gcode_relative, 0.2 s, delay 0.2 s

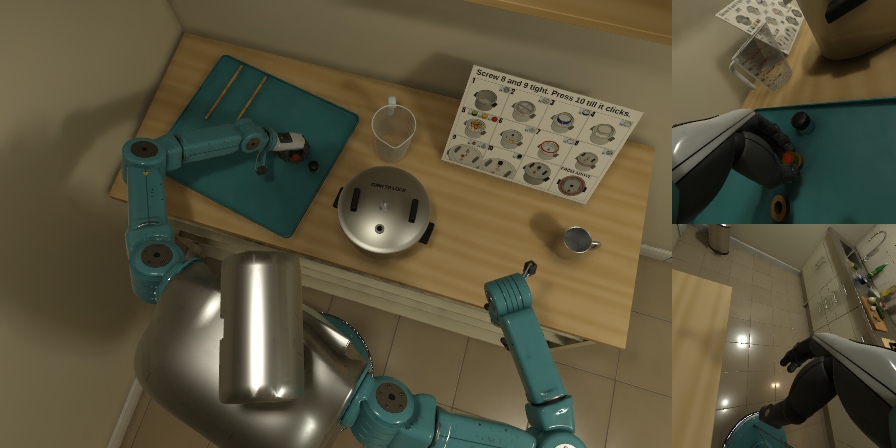R 330 -382 237, 14 27 -95, -41 -86 -30, 66, tips 15 7 124, 21 88 125, 4 88 125. L 515 299 25, 0 0 -100, -81 58 0, 15, tips 15 -31 124, 24 -61 125, 6 -61 125. Base. Camera 60 -190 1395, 23 19 -95, 51 -86 -5

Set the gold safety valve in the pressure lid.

T1 G91 G1 X0.0 Y0.0 Z0.0 A0.0 B0.0 C0.0 S65.9
T2 G91 G1 X0.0 Y-0.9 Z3.2 A0.0 B0.0 C0.0 S0.0
